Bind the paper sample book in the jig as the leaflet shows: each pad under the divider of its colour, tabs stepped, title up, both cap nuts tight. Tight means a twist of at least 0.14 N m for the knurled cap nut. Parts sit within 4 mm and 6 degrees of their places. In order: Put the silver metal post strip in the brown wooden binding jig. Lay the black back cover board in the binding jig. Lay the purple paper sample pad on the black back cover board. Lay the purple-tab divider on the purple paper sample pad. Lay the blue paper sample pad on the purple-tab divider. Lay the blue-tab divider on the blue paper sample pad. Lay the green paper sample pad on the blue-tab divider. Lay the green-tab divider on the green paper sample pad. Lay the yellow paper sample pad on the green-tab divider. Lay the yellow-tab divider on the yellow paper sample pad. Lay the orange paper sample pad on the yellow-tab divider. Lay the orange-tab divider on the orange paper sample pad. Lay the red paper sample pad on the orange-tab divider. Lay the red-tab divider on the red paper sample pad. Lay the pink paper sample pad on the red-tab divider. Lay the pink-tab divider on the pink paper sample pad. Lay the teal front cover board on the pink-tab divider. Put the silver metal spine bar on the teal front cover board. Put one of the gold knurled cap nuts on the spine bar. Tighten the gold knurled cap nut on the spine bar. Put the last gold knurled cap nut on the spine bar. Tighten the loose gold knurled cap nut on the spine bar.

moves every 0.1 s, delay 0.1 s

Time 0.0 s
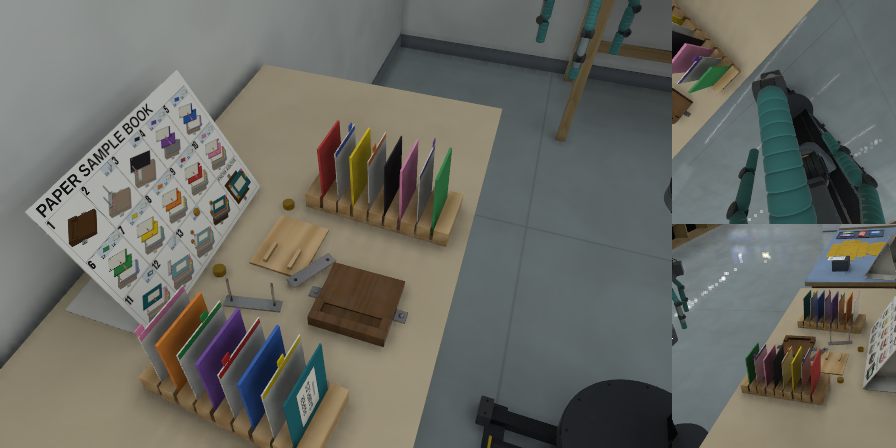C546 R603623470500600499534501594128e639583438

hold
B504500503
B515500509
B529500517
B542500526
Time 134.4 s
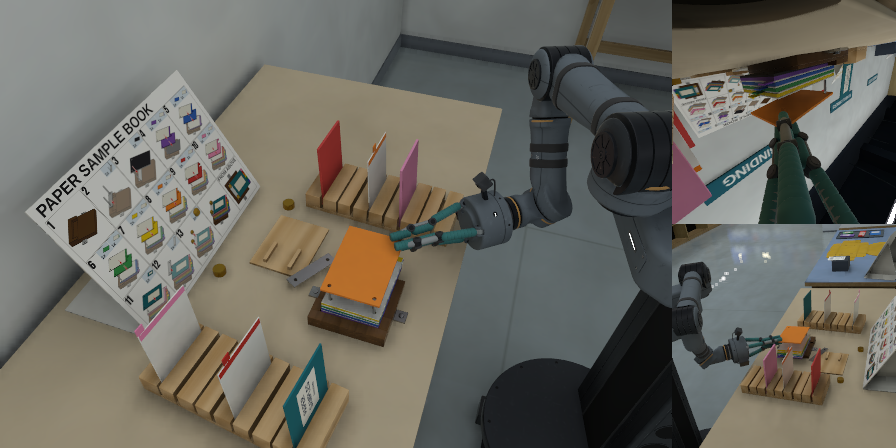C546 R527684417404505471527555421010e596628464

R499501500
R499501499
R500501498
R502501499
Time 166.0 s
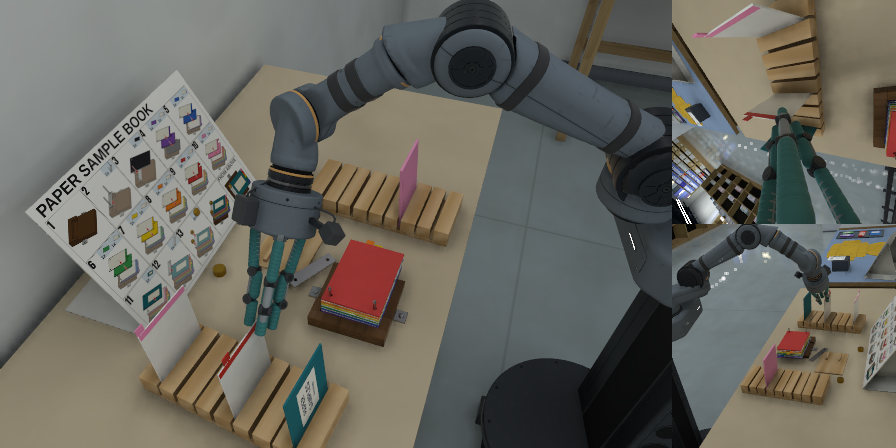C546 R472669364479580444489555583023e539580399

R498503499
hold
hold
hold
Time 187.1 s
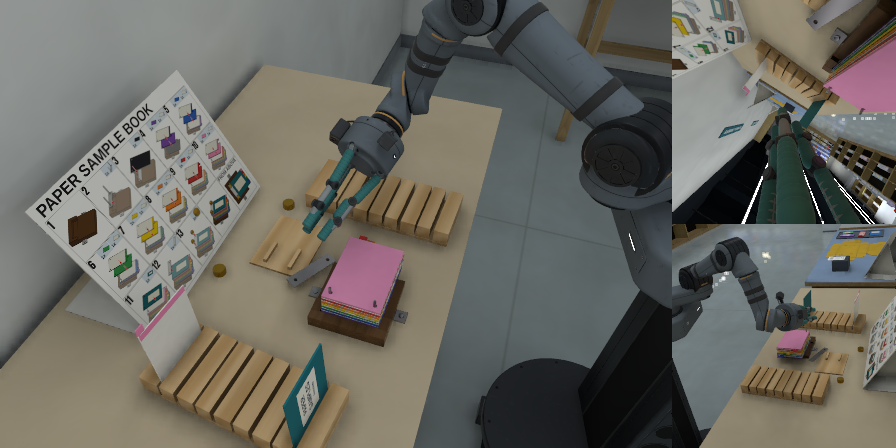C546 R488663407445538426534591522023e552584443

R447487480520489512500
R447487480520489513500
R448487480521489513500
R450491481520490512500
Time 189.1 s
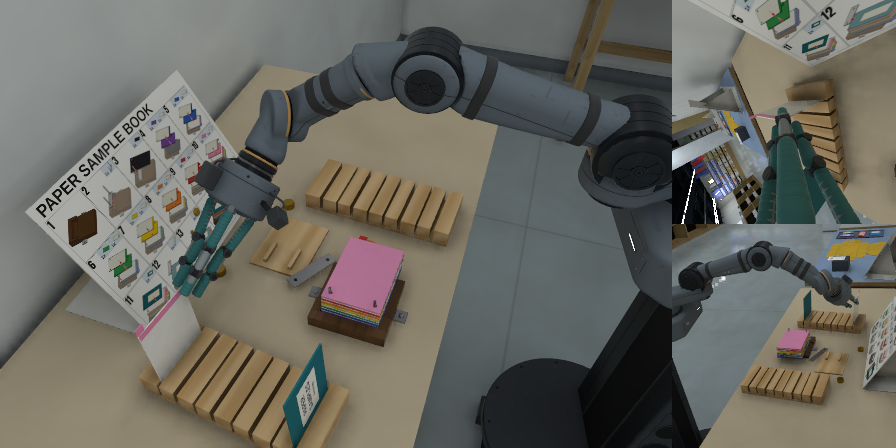C546 R443669381451561438487565575023e530597415

R498505493500497500500
R501501496500495500500
R504501499500493499500
R505500498499491499500
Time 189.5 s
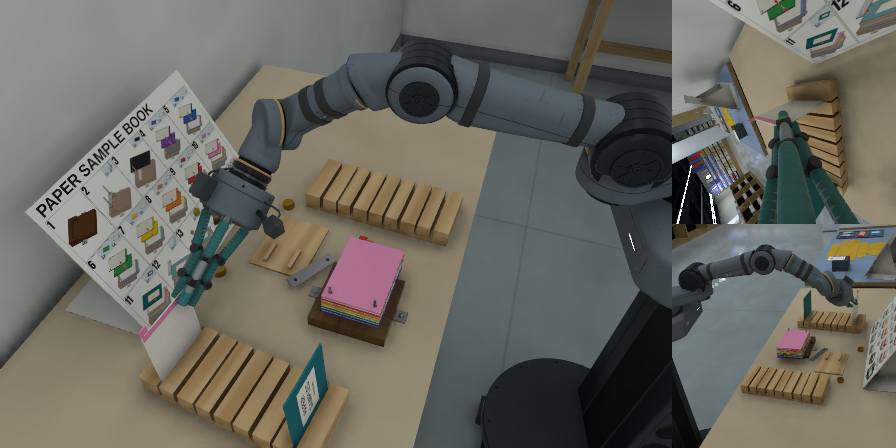C546 R442671378454561436483565574013e529601414

R504500498499492500500
R504501499500494500500
R503500499500496500500
hold
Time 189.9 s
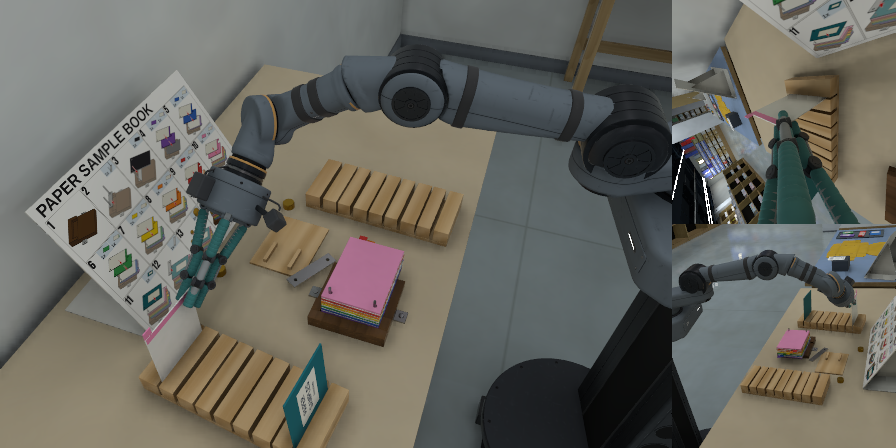C546 R444672377461561431476566572013e527605418

R500500500
R500500500500500500487
hold
hold
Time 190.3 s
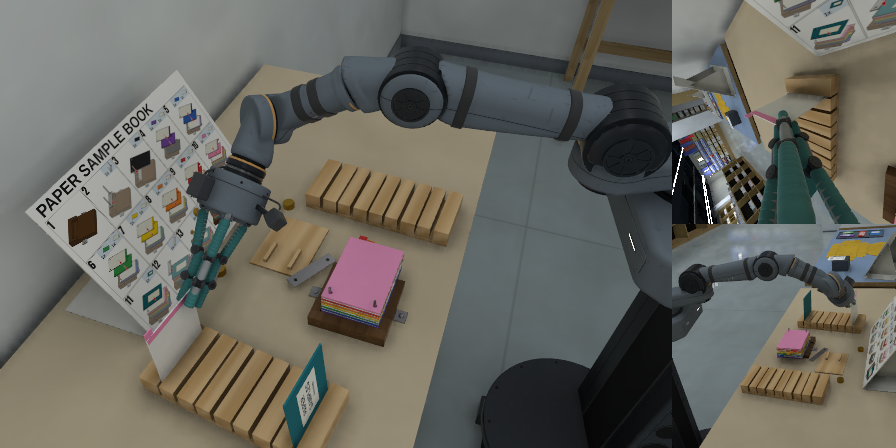C546 R444671377462561431475566571012e526605418

hold
hold
hold
hold
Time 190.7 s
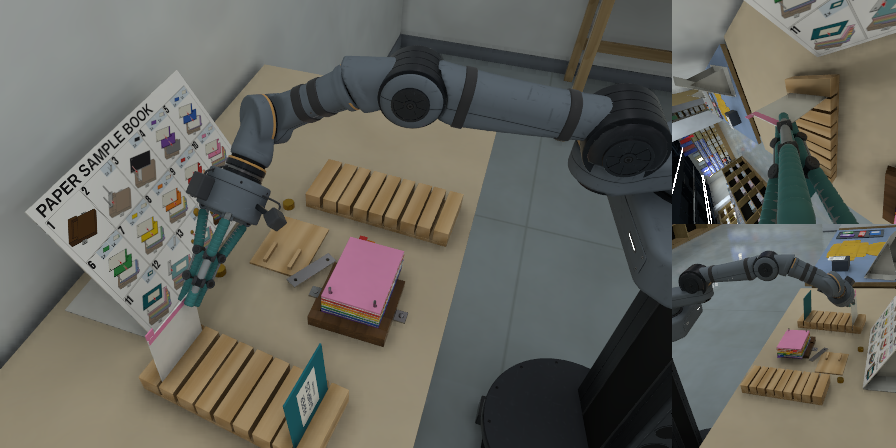C546 R444671377462561431475566571006e526605418

hold
hold
hold
R500491499
R501481499
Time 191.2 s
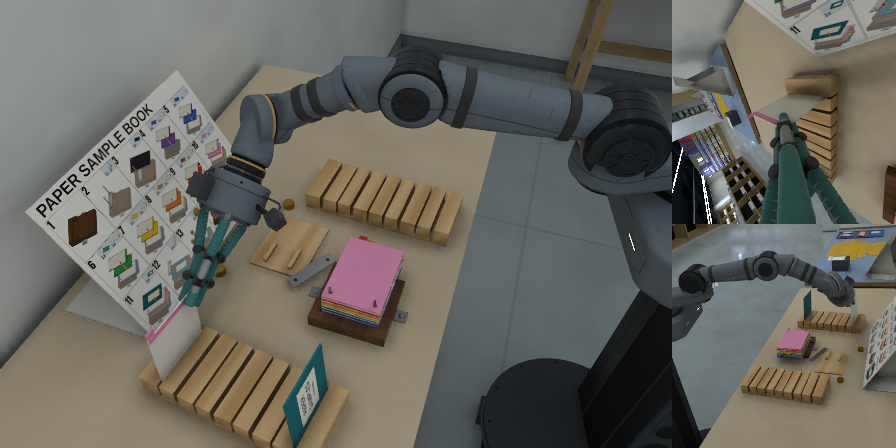C546 R444671377462561431475565571006e526605418

R502468499
R504461500498501499500
R512463503492505496500
R521472507485510494500
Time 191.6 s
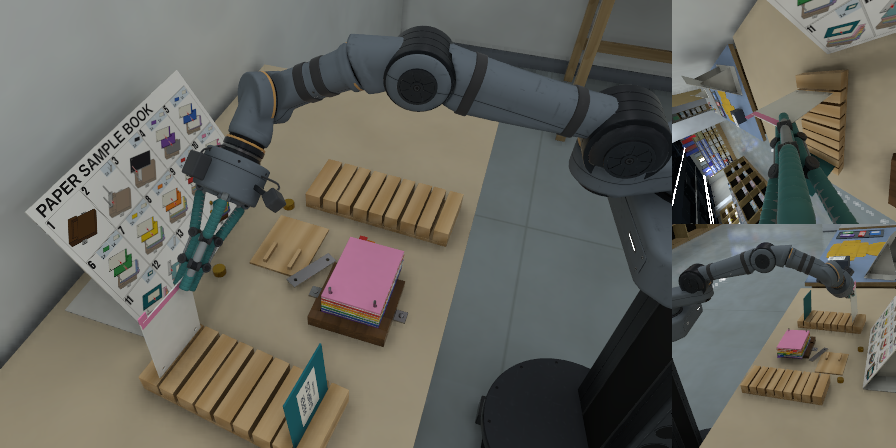C546 R445659377461561431477566571005e528596418

R530487513481513493500e523477506
R537500516480514492500e521487510
R540506517479514492500
R540508518480513491500
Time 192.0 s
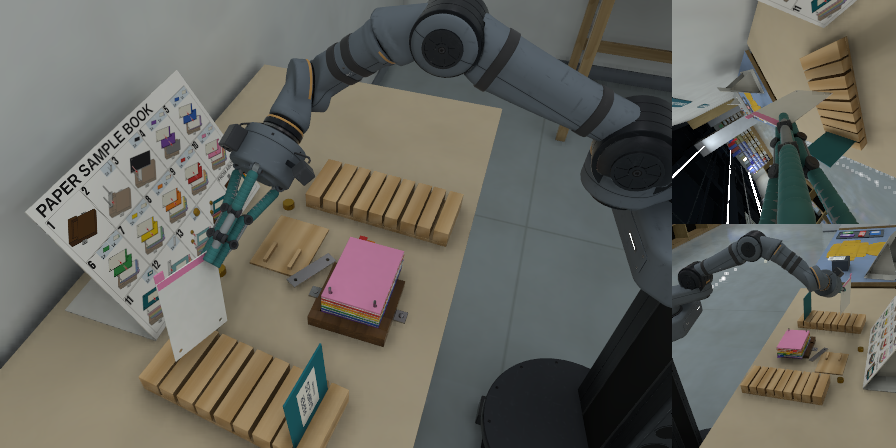C546 R457652382452546425496584555005e538585420

R540508519480513491500
R540508518479513492500
R540508518479513492500
R540508518479514492500
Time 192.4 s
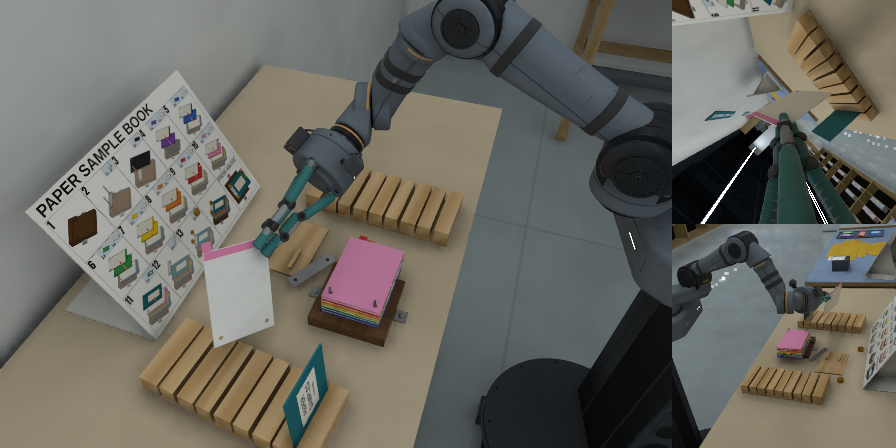C546 R474655390440530426515595526005e546584428

R540508519479514492500
R540509519479513492500
R540508520479513492500
R540508520479513492500
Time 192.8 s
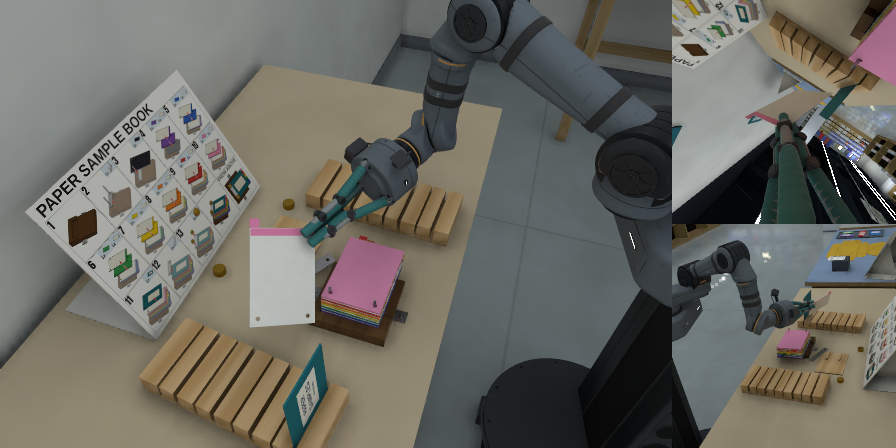C546 R491658399427516434528595491005e554589440

R540509520479514492500
R540509520479514492500
R540509520480514492500
R539510519480513492500
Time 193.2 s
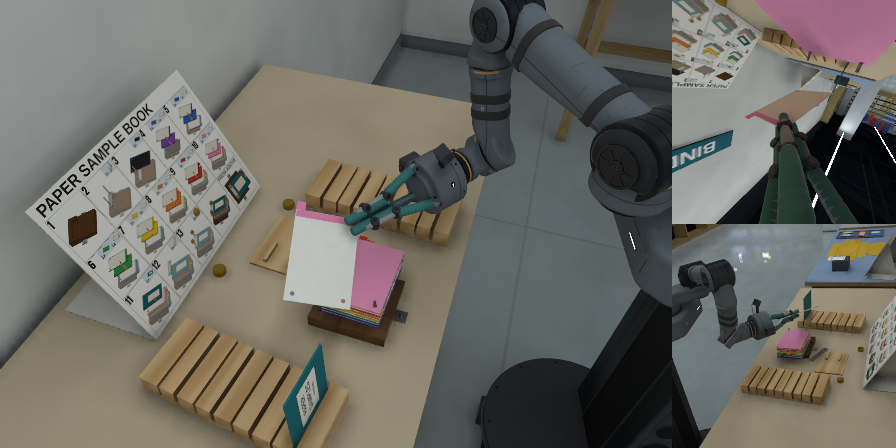C546 R508662408415507448533583456005e567599455

R535514517480513493500
R530519515481512493500
R521523510485509494500
R513523506490506496500
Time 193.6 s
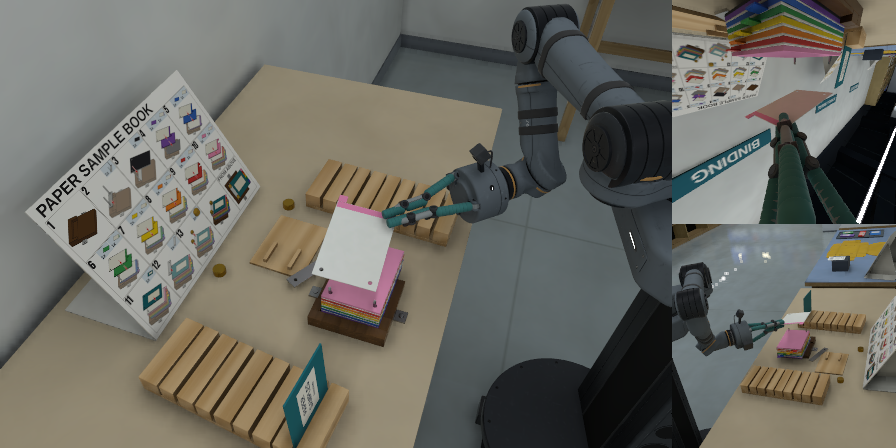C546 R524668415406503466529563428005e590614470

R506521503495503497500
R502518501
R500511501
R500503500
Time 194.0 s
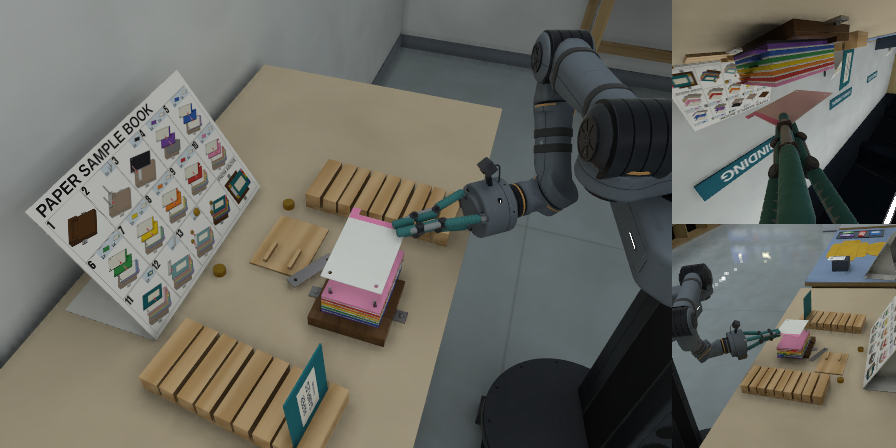C546 R527676417404504471526555420005e599625472

hold
hold
hold
hold
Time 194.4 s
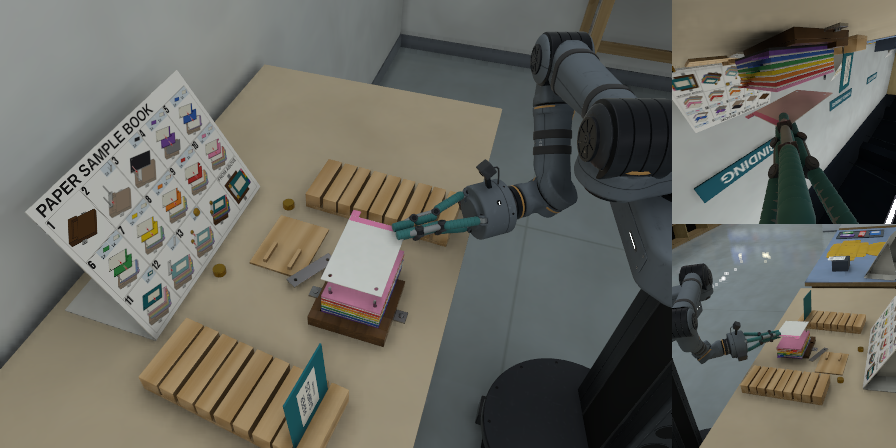C546 R527677417404504471527555421005e598625472

hold
R500505499
R500511499
R499514499
R499515499501500500500
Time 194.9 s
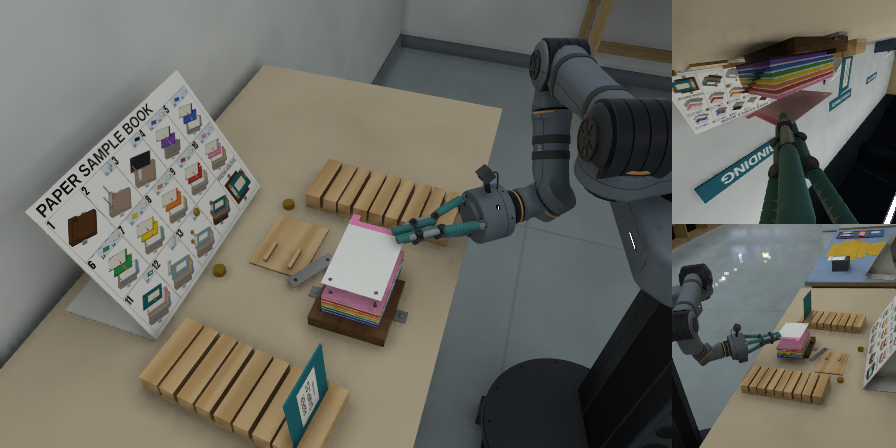C546 R527680417404504471526555421005e598628471

R500512499502500499500
R500507499502501499500
R500503500502500499500
R499501500503500499500
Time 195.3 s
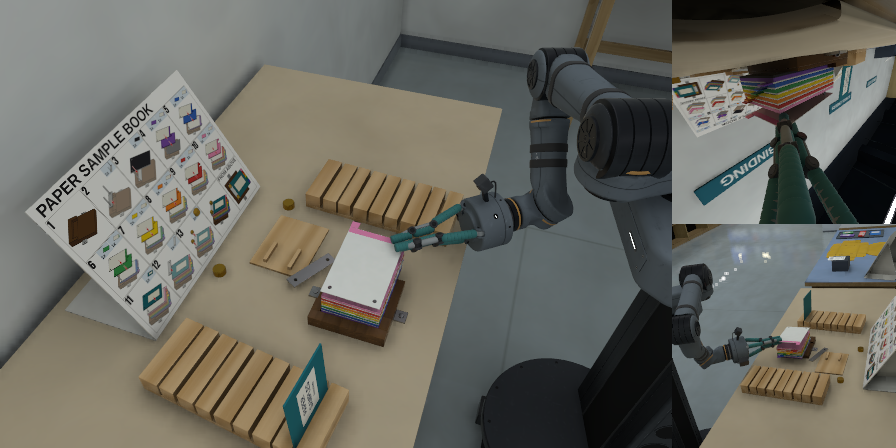C546 R527684417404505472526556421005e598632470

hold
R499500498501500499500
R501500498501500499500
hold
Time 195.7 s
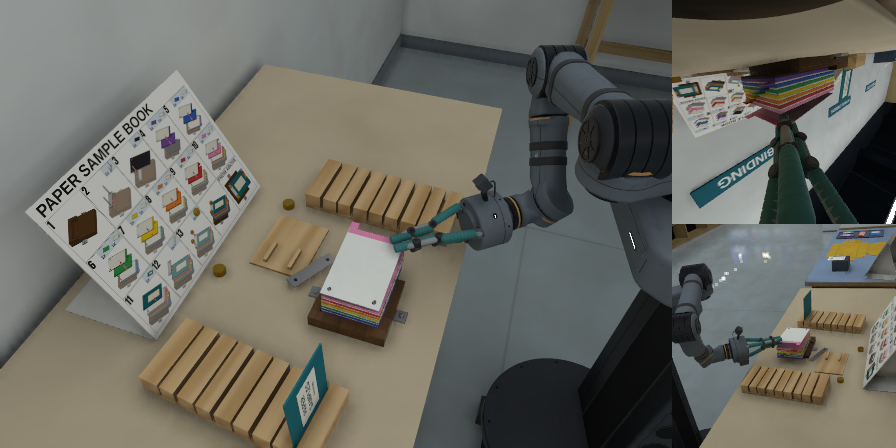C546 R527684417404507472527558423005e597630470

R501500499501500500500
R501500500
R500500500501499500500
R498500500502499499500
